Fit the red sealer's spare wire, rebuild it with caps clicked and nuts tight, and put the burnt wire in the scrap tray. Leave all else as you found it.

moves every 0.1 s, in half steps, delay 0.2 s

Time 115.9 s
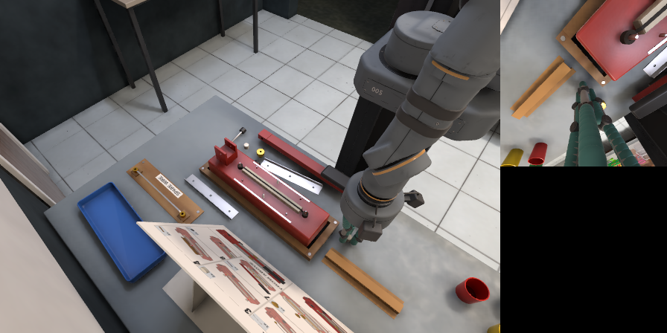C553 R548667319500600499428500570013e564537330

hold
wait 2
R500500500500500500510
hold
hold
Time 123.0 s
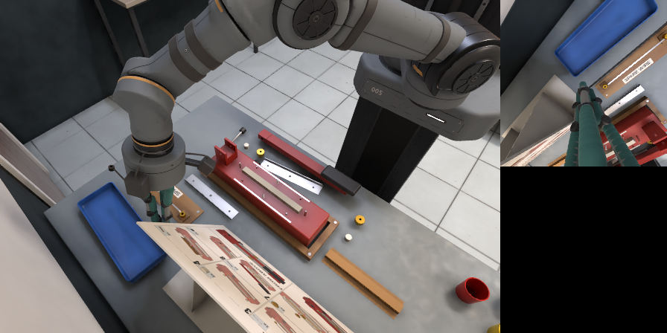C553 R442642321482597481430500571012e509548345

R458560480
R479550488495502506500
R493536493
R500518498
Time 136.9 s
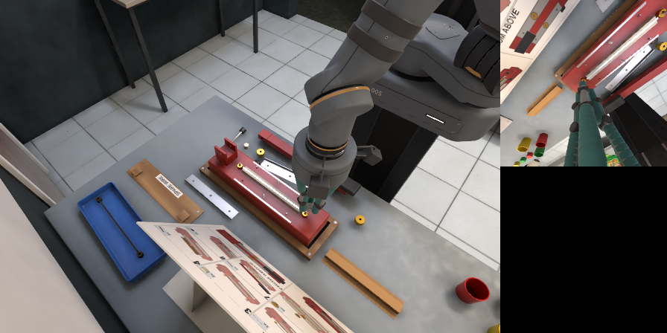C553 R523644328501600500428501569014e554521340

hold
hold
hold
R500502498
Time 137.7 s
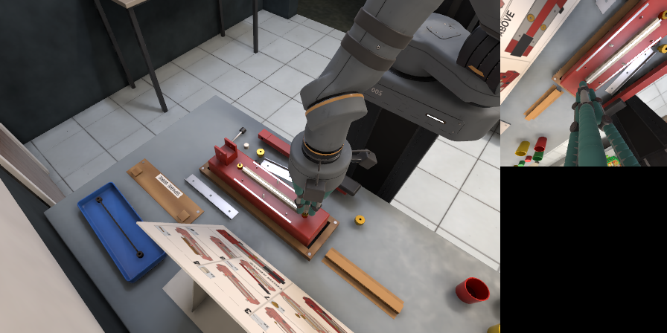C553 R522646329500600500428500570013e553523340

R500512500
R500510500
R500510500
R500512500
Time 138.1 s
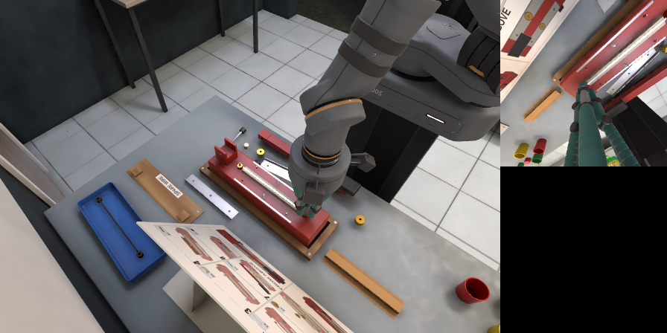C553 R522649328500600500428500570013e552525339

R500514500
R500514502
hold
hold
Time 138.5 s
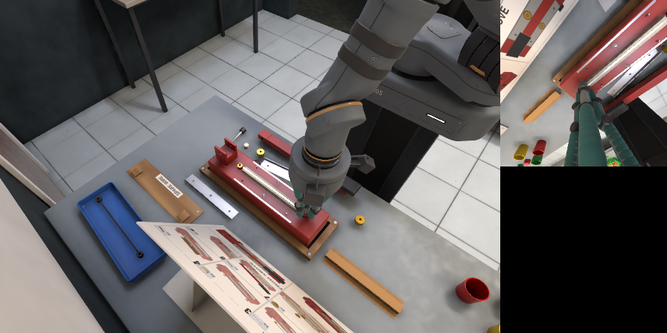C553 R522650328500600500428500569013e551525339

R500508500
R500504500500500500510
hold
hold
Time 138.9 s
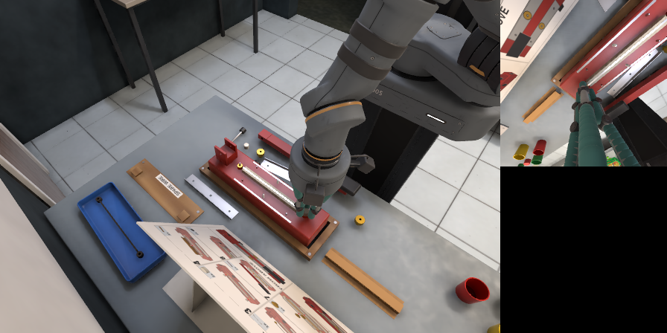C553 R522650328500600500428500570014e551525339

hold
R500496500
R500482502
R497468506
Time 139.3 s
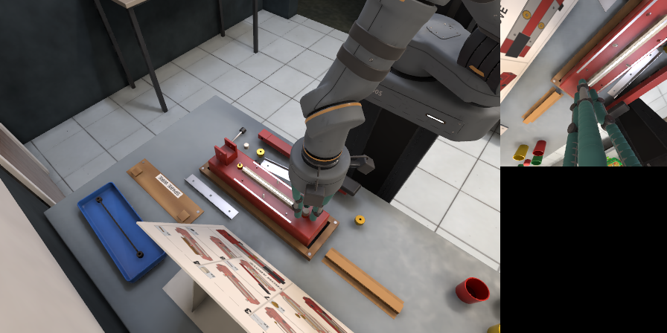C553 R522650328500600499428500570023e551526339

R490462521
R480464538500500498503
R466478561
R455494582
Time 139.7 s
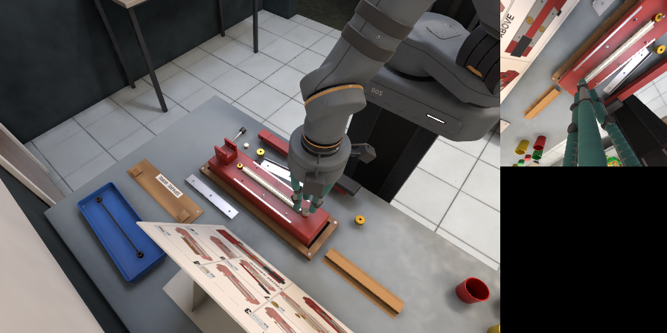C553 R521643331499600499428500569023e553522342

R452510594
R450520599
R447526601
R446530599e448528557
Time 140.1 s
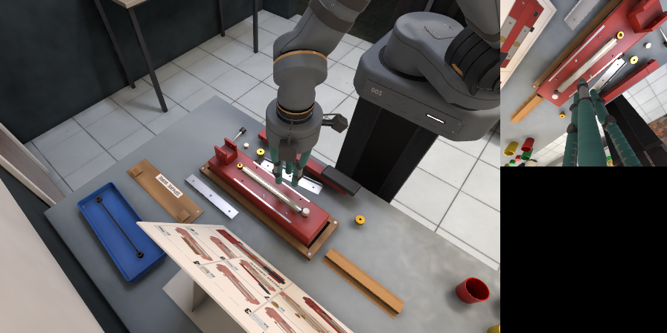C553 R512643349500600499428501569026e547520351

R448530599
R450530599
R448530599
R448530593
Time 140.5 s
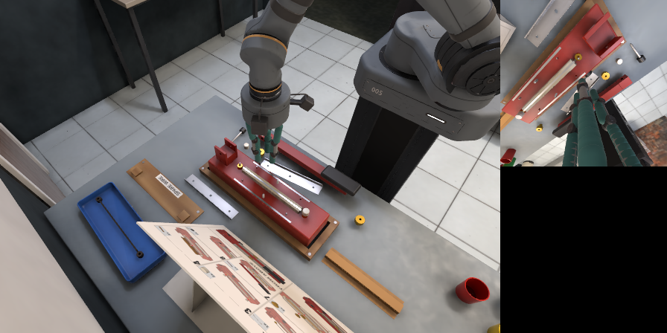C553 R500649371501600499428501569026e534526363

R458532578
R470534559
R482532534
R490526515
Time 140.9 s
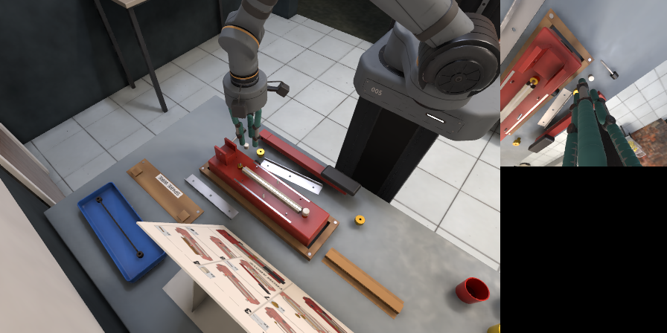C553 R491656390501600499428501570026e523533376

R497514506
hold
R500500500500500502500
hold
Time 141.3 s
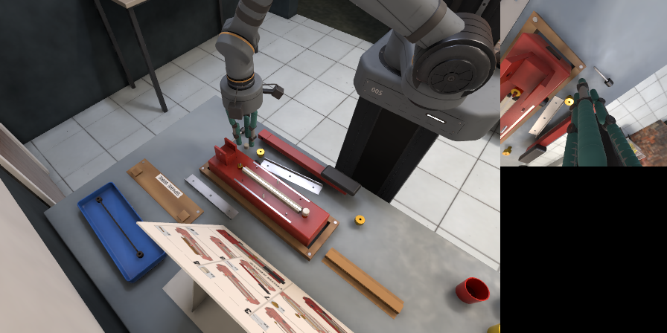C553 R489661394501600500428500569026e519538380

hold
R500506498
R500514498
R500520500
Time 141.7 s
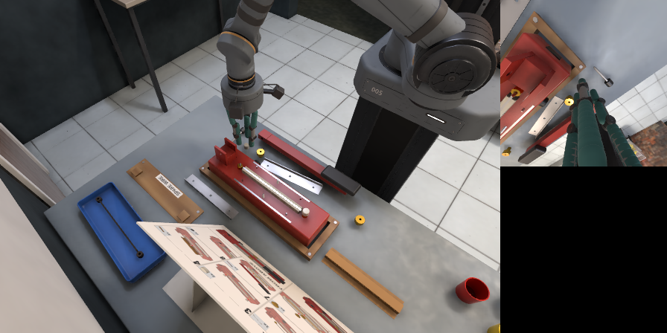C553 R489661394500600500428500569026e519538380

R500520500
R500518500
R500512500
R500506500
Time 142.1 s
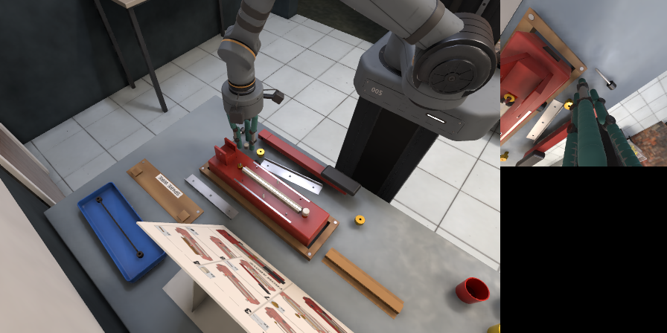C553 R489665393500600500428500569026e518541381

R500502500
hold
R500500500500500500480
hold
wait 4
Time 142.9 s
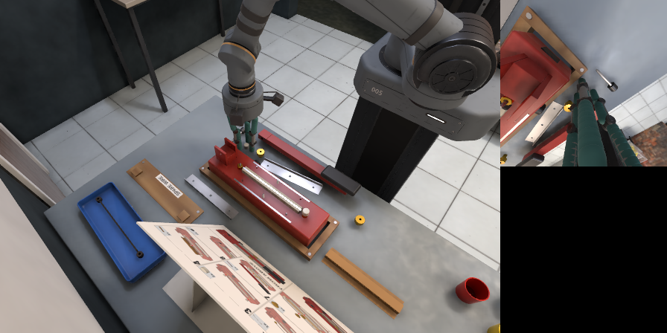C553 R489666393500600500428500569026e517542381

hold
hold
hold
hold
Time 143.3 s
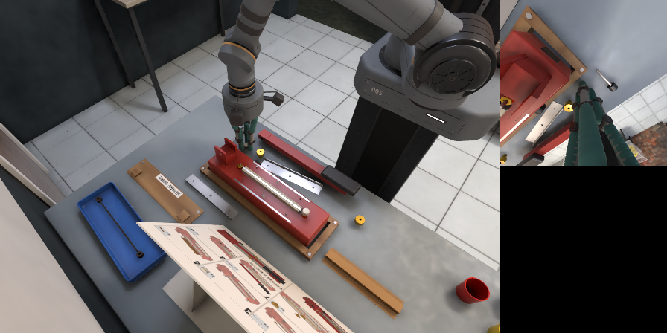C553 R489666393500600500428500569014e517542381

hold
hold
R500492500
R500474500
